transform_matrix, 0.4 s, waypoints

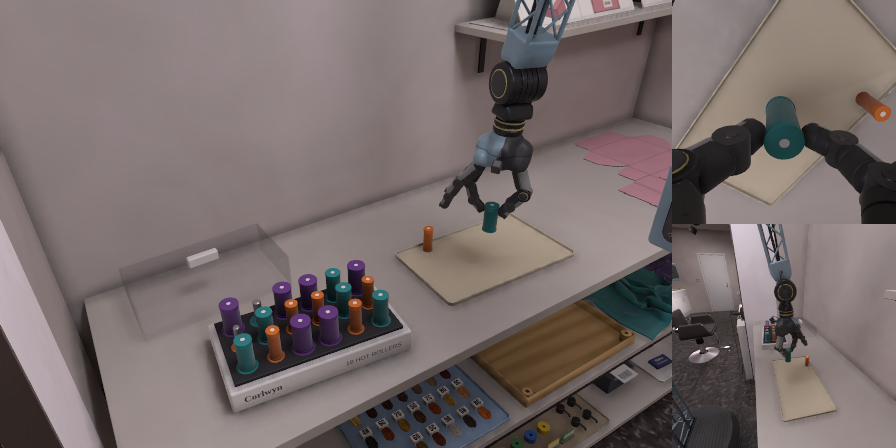R 664 -131 175, 6 4 -100, 85 51 7, 26, tips 0 -26 176, 30 98 175, 0 23 178, -30 105 172. Camera -17 663 750, 74 -43 -52, -53 -85 -5
matrix: -0.516 0.855 0.062 0.664 0.857 0.514 0.036 -0.131 -0.002 0.072 -0.997 0.175; gripper: 0.026; thumb: 0.000 -0.026 0.176; index: 0.030 0.098 0.175; middle: 0.000 0.023 0.178; ring: -0.030 0.105 0.172

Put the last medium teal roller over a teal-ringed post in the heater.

matrix: -0.526 0.848 0.058 0.682 0.850 0.524 0.042 -0.026 0.005 0.072 -0.997 0.188; gripper: 0.012; thumb: 0.000 -0.015 0.172; index: 0.030 0.094 0.177; middle: 0.000 0.006 0.172; ring: -0.030 0.108 0.170
